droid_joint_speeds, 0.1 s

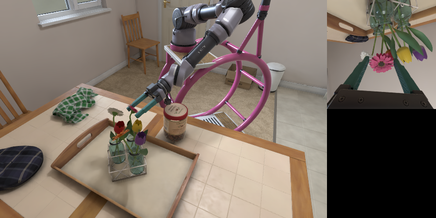R joints -101 71 -53 105 -145 26 -146, 678 481 984, 88 34 -35, -28 94 20, 67. Camera 747 1063 1435, -25 -75 -61, -95 31 1

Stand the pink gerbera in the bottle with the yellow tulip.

[0.00, 0.00, 0.00, 0.00, 0.00, 0.00, 0.00, 0.00]
